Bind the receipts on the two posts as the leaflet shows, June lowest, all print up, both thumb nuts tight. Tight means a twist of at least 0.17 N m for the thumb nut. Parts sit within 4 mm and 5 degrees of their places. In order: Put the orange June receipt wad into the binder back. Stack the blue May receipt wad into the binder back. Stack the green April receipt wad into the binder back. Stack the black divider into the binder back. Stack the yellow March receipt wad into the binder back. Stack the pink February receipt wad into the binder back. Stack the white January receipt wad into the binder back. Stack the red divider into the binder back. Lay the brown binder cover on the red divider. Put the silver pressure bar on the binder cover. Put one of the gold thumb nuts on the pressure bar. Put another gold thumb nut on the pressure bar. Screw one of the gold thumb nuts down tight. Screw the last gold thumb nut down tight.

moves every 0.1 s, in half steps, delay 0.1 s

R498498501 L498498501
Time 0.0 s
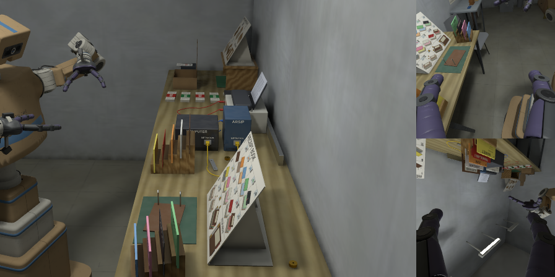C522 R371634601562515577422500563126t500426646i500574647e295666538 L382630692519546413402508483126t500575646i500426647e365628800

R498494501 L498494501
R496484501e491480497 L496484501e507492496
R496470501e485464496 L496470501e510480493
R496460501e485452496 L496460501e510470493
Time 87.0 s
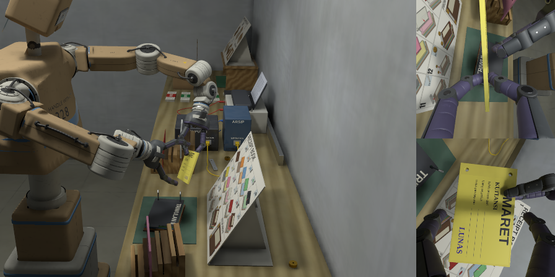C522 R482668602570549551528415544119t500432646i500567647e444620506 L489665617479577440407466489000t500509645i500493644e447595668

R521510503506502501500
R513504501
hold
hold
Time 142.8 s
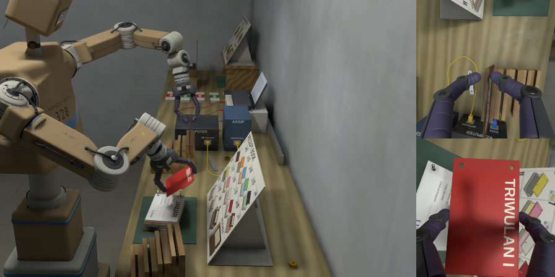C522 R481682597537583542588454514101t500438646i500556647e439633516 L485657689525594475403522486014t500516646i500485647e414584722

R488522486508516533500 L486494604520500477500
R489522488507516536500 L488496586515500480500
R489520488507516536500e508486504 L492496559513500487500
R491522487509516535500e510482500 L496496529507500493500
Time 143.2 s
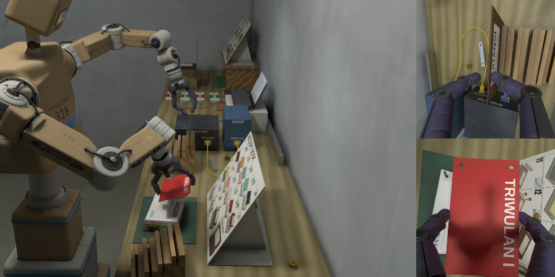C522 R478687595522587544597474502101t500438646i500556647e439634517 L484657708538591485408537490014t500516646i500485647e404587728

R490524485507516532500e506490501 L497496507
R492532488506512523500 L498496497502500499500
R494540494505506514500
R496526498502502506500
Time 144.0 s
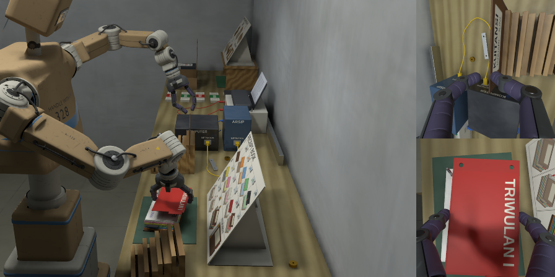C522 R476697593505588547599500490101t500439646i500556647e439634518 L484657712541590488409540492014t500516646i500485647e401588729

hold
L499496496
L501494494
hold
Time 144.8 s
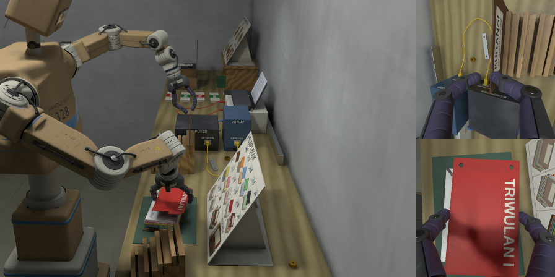C522 R476697593505588547599500490101t500439646i500556647e439634518 L484657712541590488409540492014t500516646i500485647e402587729

R466502499503498501500 L498530497
R480502499 L497534499e508504497
R492504498 L497530499
R496506498501500502500 L498524497
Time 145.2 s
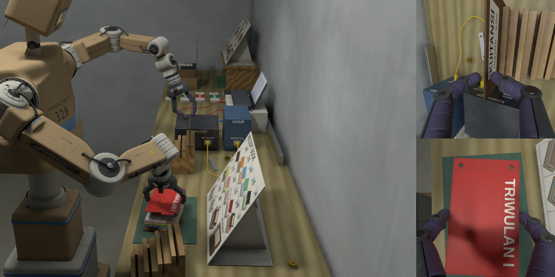C522 R470698593504587549600500491101t500439646i500556647e437637515 L484665712541590488409540492014t500516646i500485647e403589729

R497506495 L498512497500498500500
R497504495
R497504499
R498504504 L496496498
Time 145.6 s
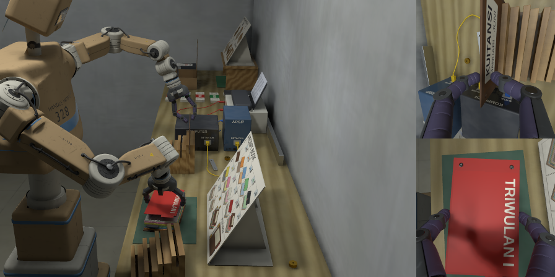C522 R470700593504587549600501491101t500439646i500556647e436638515 L484667712541591489409540491014t500516646i500485647e403590729

R498506501
R498506497
R497504495
hold
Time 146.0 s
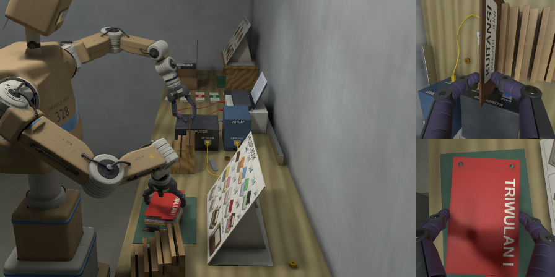C522 R470702593504587549600501491101t500439646i500556647e436638515 L484667712541591489409540491014t500516646i500485647e403590729

hold
hold
R499508498 Lt500495500i500505500
R498518497
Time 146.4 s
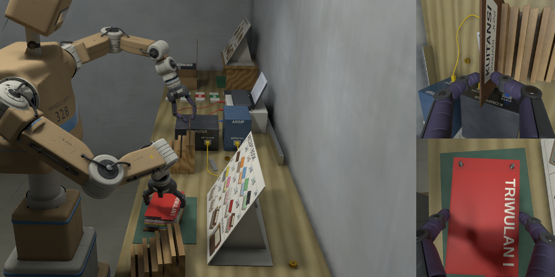C522 R470702593504587549600501491101t500439646i500556647e436639515 L484667712541590489409540491013t500515646i500485647e403590729

R498514497 Lt500495500i500505500
Lt500495500i500505500
Lt500495500i500505500
Lt500495500i500505500
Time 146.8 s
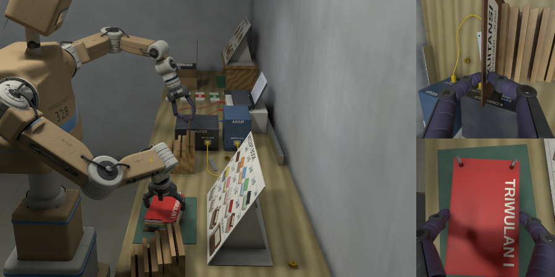C522 R470704593504587549600501491101t500438646i500556647e435639515 L484667712541590489409540491002t500509646i500490647e403590729

Ri500496500 Lt500494497i500511495
R497500499t500501500i500499500 L499492498500502507500t500483490i500528483
R497496499t500499500i500501500 L502486499500504517500t500473481i500541468
R499474498501500497500t500496500i500503500 L503480498499504527500t500471480i500541467
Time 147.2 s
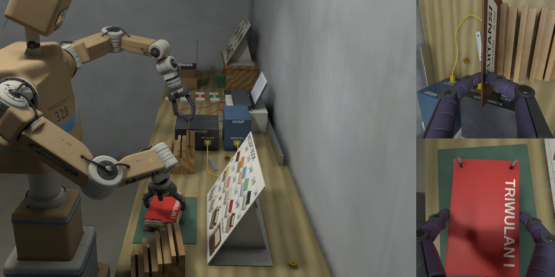C522 R470705593504587549600501491103t500438646i500557646e435639516 L484666712536593488407535492000t500506645i500493646e406588727

R499452498499498496500t500494500i500505500 L503476498500504536500i500542467
R501446502497492485500t500491500i500514500 L502474496500506539500t500473482
R503448505494486473500t500492500 L501468494499506537500i500541468
R504456507492484467500t500496500 L500450490499504530500
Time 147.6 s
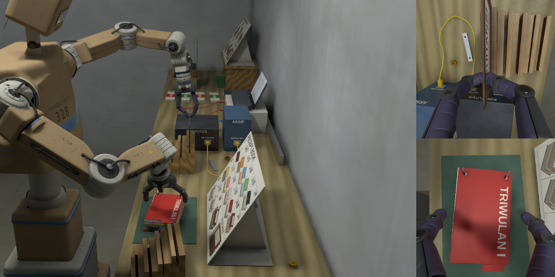C522 R471696593509587548600493494120t500430646i500566647e437637514 L485663712513598486401513495000t500506645i500493645e419583718

R506464506491484465500i500502500 L502430477498500518500e563462414
R506466506493484464500 L501436441494496506500e520456458
R507466507493482464500 L500456408490494500500e489470498
R504468507491482465500 L499472392488494496500e485486510
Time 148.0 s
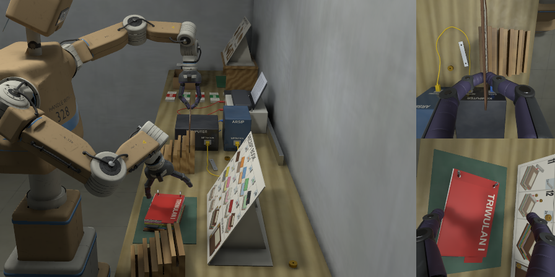C522 R473688595528585544593465509126t500428646i500572646e438635513 L486650701503598482400502494000t500506645i500493645e429574705

R506466508493484464500 L503476387486494493500e491500511
R506468506493484464500 L505480386484494494500e497508507
R508468504493484464500 L504482384484492494500e506514501
R508468504493484464500 L505488383483492497500e513518494
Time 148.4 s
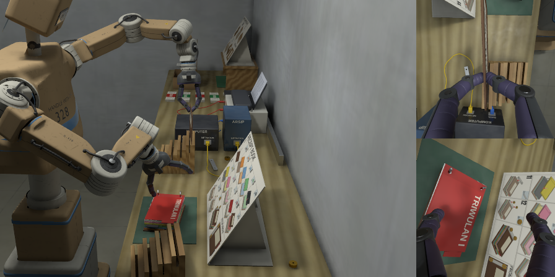C522 R475682597542580543581446521126t500428646i500572646e438634513 L487647681508596474401505490000t500506645i500493645e427574707

R506470506491484465500 L506496387482492498500e520520487
R506468506491484465500 L508506386481492501500e526522478
R506466506493482464500 L509514385479492505500
R508468504494482466500e506484477 L510524390478492507500
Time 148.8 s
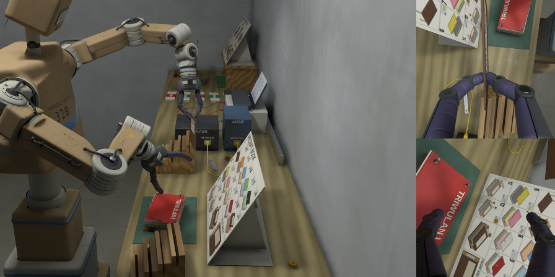C522 R478676598556570544562429534126t500428646i500572646e439633511 L489647657509593463401503483000t500506645i500493645e430577704

R508468504493484464500e509476477 L508532391478494510500
R506468506493484464500 L505540393478498517500
R506470506494484466500 L502542400478500525500
R505474504495486472500 L498544407479504529500
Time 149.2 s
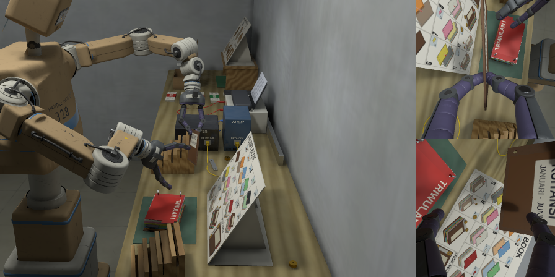C522 R480670600566558548538419545126t500428646i500572646e440629507 L490654634500587450402490481000t500506645i500493645e438584695

R503480501497490481500 L494546417481506530500
R502488499499494491500 L494534441487506523500
R498492501501498494500 L494522458491504518500
L494508480494502509500
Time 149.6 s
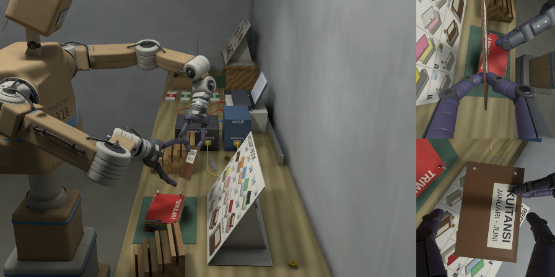C522 R481666600570550551525416549126t500428646i500572646e442623505 L489663618480578441407466488000t500506645i500493645e447593670

R496496501500500500500
L496498501
hold
hold
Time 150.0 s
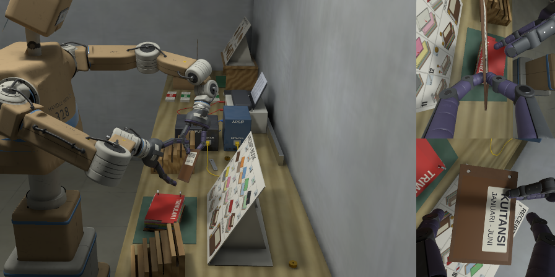C522 R481666600570550551525416549126t500428646i500572646e442623505 L489664617479577440407465488000t500506645i500493645e447594668

hold
hold
L491498501
L489498502
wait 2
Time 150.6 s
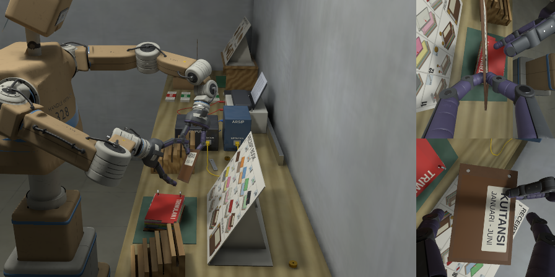C522 R481666600570550551525416549126t500428646i500572646e442623505 L489664617479577440407466488000t500506645i500493645e447594669

hold
R509502503505504504500
R519506507507506507500
R527510508506506508500
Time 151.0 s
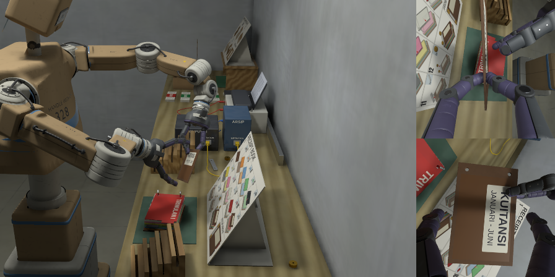C522 R482667601570551550527416547126t500428646i500572646e442624505 L489664617479577440407465488000t500506645i500493645e447594669

R531512506504504507500
R520506501502502503500
hold
hold
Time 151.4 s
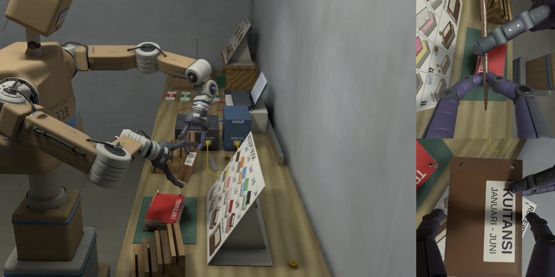C522 R488669602569552550532416544126t500428646i500572646e442625506 L489664618479577440407465488000t500506645i500493645e447594669

hold
R496498501t500506500i500494500
Rt500513500i500488500 Lt500472481i500540470
Ri500488500
Rt500502501i500496501
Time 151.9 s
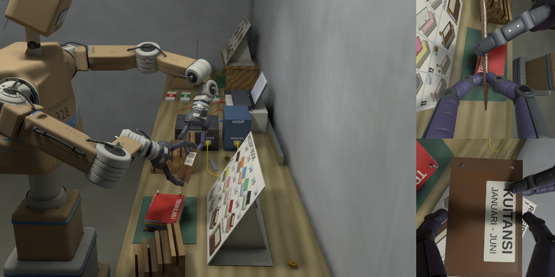C522 R487669602569552550532416544110t500437646i500563646e442625507 L489664618479577440407465488000t500506645i500493645e447594669

Rt500501501i500496502
Rt500504501i500493502
Lt500478487i500532479
Ri500494501 Lt500492497i500512495
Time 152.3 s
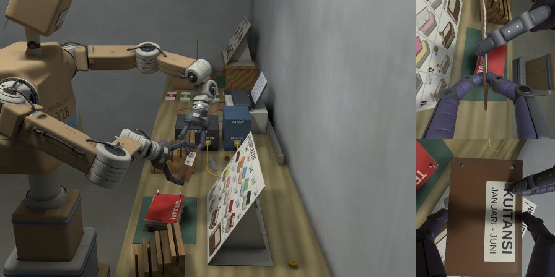C522 R487669602569552550532416544109t500436646i500562647e442625507 L489664618479577440407465488000t500506645i500493645e447594669

Rt500505501 Lt500501500i500499500
Lt500503500i500497500
Lt500504499i500495500
Lt500518500i500483500
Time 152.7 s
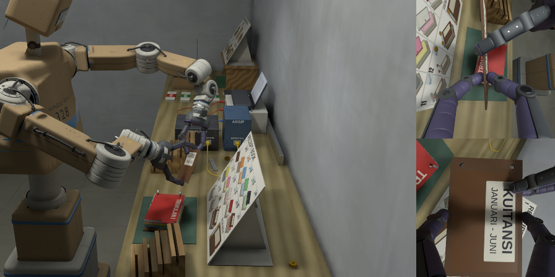C522 R487669602569552550532416544109t500436646i500562647e442625506 L489664618479577440407465488002t500509645i500490646e447594669

Lt500521500i500479500
Lt500516501i500484501
hold
Li500498501
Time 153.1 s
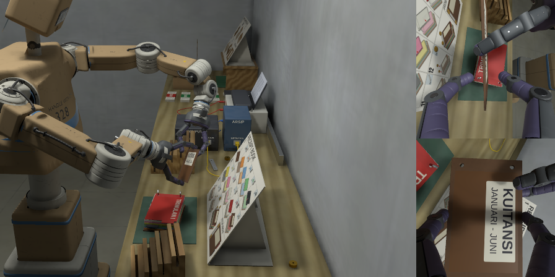C522 R487669602569552550532416544109t500436646i500562647e442625507 L489664617479577440407465488039t500528646i500473646e447594669

hold
L494496502
L495492503
L500476514502502499500
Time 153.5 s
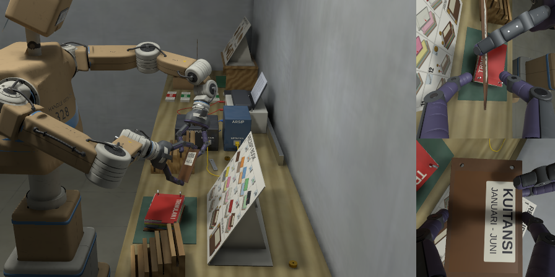C522 R487669602569552550532416544109t500436646i500562647e442625507 L489664618479577440407465488041t500529646i500472647e447594669

R497494499 L505460525502504496500
R499486498502504506500 L501456533508514490500
R501476494505508514500e501500509 L493462536512524485500
R503466491505512521500 L487472535514528481500
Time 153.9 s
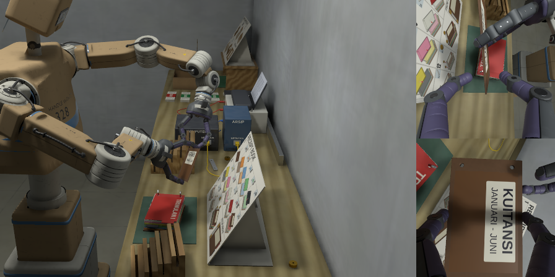C522 R488668602569554549535416542109t500437646i500562647e442626507 L490657624479580444405471494041t500529646i500472647e447589669

R508454487505516528500 L487476535515528480500
R509454484505518533500 L486478536517528479500
R509458484506518534500 L485476534517530479500
R510472486506516534500 L485478532515530480500
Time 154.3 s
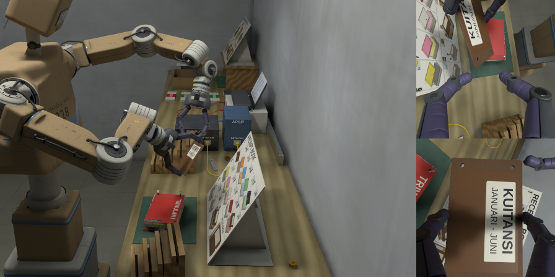C522 R489660599562564545555424534109t500437646i500562647e443625512 L489652632482589458402485512041t500529646i500472647e445580672

R509488489506514534500e515460519 L485480532517530482500
R510514490506512534500e512466507 L485484532517530482500
R509538492507510536500e504490502 L485486532515530480500
R506560494509508535500e495516503 L486490529515530483500e484468508
